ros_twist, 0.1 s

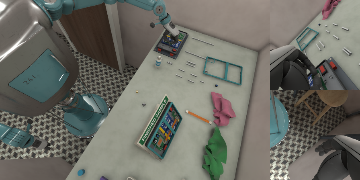R 91 -304 713, -58 -23 -78, 79 5 -61, 96, tips 15 -12 123, 21 106 124, 4 106 125. L 514 612 912, 5 0 -100, -100 -1 -5, 2, tips 18 -34 106, 18 -57 108, 6 -45 63. Base. Camera 640 -66 1544, -23 38 -90, 87 49 -2

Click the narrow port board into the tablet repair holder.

right_twist: {linear: {x: 0.000, y: 0.000, z: 0.000}, angular: {x: 0.00, y: 0.00, z: 0.00}}
right_gripper: {position: 0.096}
right_thumb: {thumb_x: 0.000, thumb_y: 0.000, thumb_z: 0.000}
right_index: {index_x: 0.000, index_y: 0.000, index_z: 0.000}
right_middle: {middle_x: 0.000, middle_y: 0.000, middle_z: 0.000}
left_twist: {linear: {x: 0.000, y: 0.000, z: 0.000}, angular: {x: 0.00, y: 0.00, z: 0.00}}
left_gripper: {position: 0.000}
left_thumb: {thumb_x: 0.000, thumb_y: 0.000, thumb_z: 0.000}
left_index: {index_x: 0.000, index_y: 0.000, index_z: 0.000}
left_middle: {middle_x: 0.000, middle_y: 0.000, middle_z: 0.000}
cmd_vel: {linear: {x: -0.025, y: -0.020}, angular: {z: 0.00}}
